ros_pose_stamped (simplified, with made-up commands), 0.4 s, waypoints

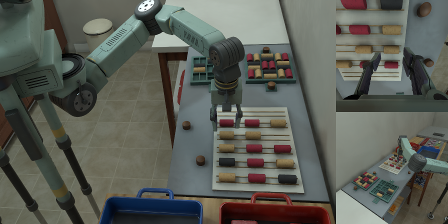R 653 -179 72, 0 1 -100, -93 36 0, 54. Base. Camera 372 -874 795, 12 74 -66, 96 -25 -11
pose: {position: {x: 0.6530, y: -0.1787, z: 0.0715}, orientation: {x: -0.564, y: 0.825, z: 0.002, w: 0.004}}
gripper: {position: 0.0537}
base: {forward: 0.0000, left: 0.0000, turn_left: 0.000}

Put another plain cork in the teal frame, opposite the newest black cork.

pose: {position: {x: 0.6548, y: -0.1804, z: 0.0430}, orientation: {x: -0.564, y: 0.825, z: -0.001, w: 0.003}}
base: {forward: -0.0001, left: 0.0000, turn_left: 0.000}
